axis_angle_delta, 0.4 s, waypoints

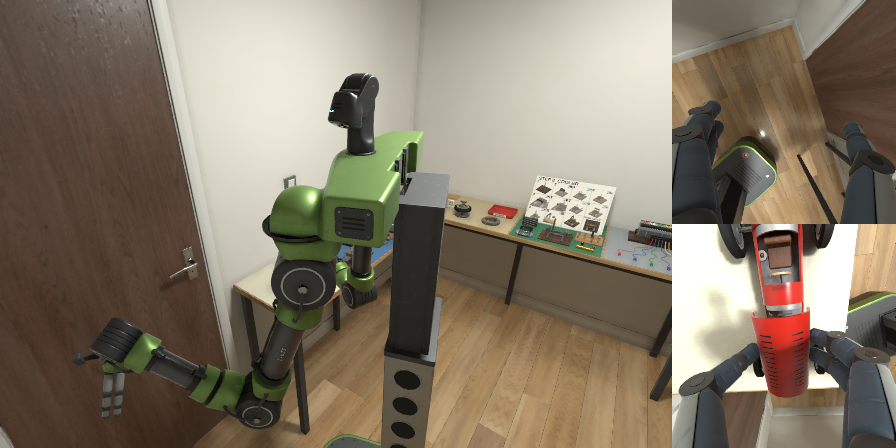R 424 -489 909, 3 -3 -100, -94 35 -4, 50, tips 0 -34 145, 12 33 146, -12 33 147. L 589 336 1053, 29 13 -95, 69 -71 11, 126, tips 0 75 145, 12 -74 147, -12 -74 147. Base. Camera -164 738 1786, 30 -85 -42, -95 -32 -3

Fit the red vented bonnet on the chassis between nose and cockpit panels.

right position: 0.0 0.2 -1.2; rotation: 0.60 0.80 0.00 3.2; gripper: 3.5; thumb: 0.0 1.8 -0.4; index: 0.0 -1.6 -0.3; middle: 0.0 -1.6 -0.3
left position: -0.1 0.0 0.0
base: 0.0 0.0 0.0
